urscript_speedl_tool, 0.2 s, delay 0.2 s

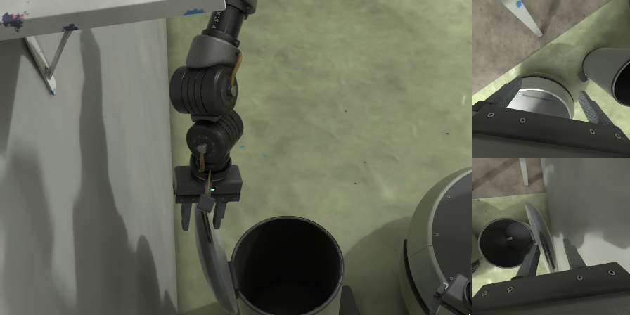R -154 972 561, -23 95 -22, -95 -27 -15, 46. L 301 1080 385, 0 100 0, -77 0 64, 110. Camera 1586, -8 81 58, 100 9 0

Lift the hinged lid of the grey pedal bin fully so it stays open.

speedl(in_tool([-0.002, -0.035, -0.146, -0.04, 0.00, -0.01]), a=5) # right
rq_move(138) # right
speedl(in_tool([0.000, 0.000, 0.000, 0.00, 0.00, 0.00]), a=5) # left
rq_move(0) # left
